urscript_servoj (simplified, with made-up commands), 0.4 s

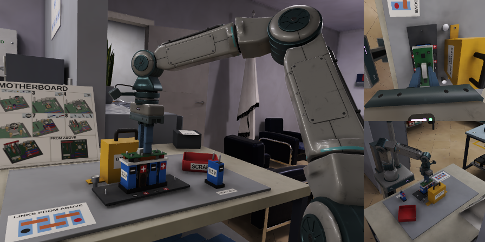R joints 33 31 66 94 -29 75 -57, 534 117 131, 0 0 -100, 100 9 0, 18. Torso joints 571. Base. Camera -85 383 289, 85 -52 -12, -52 -85 6
servoj([0.5757, 0.5358, 1.1600, 1.6465, -0.5096, 1.3039, -0.9873])
rq_move(212)
set_torso([0.571])
set_base([0.000, 0.000, 0.0000])

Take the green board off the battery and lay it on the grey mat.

servoj([0.5730, 0.5363, 1.1572, 1.6447, -0.5095, 1.3041, -0.9830])
rq_move(226)
set_base([0.000, 0.000, -0.0001])
